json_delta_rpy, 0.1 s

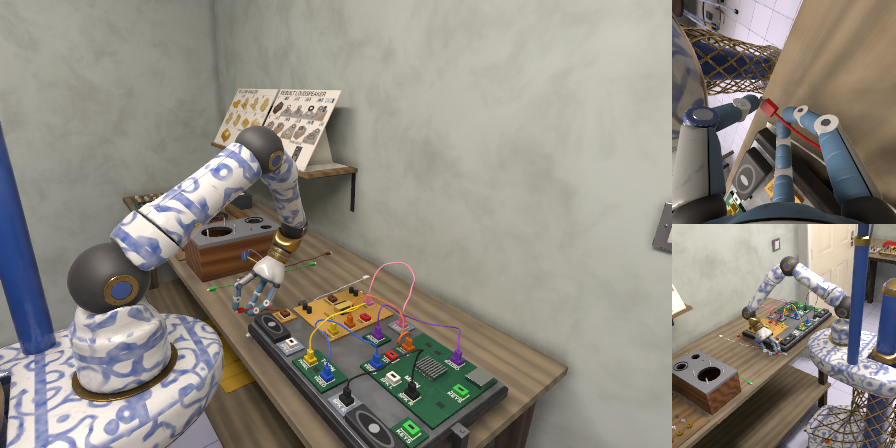R 367 192 42, -59 -5 -80, 81 -7 -59, 20, tips 0 -40 147, 6 3 146, -7 3 146. Base. Camera 17 -637 588, 57 75 -33, 80 -60 2

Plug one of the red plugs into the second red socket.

{"arm": {"position": {"x": -0.2, "y": 0.4, "z": 0.8}, "rotation": {"roll": 0.5, "pitch": 3.7, "yaw": 0.0}, "grip": 0.13}}
